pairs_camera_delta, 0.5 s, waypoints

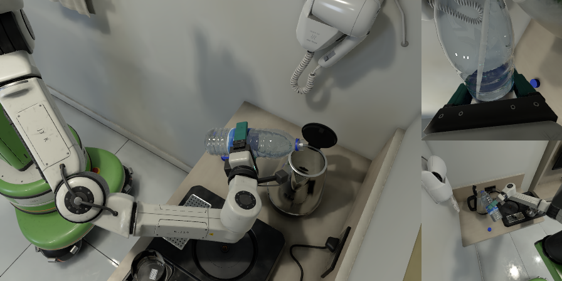R 93 -4 894, 13 -68 73, 31 72 62, 77. Camera 936, 0 -56 -83

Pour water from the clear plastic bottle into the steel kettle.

position x=+1 y=+0 z=-3 rotation rx=+1.0 ry=-2.9 rz=+2.0 grip=-10
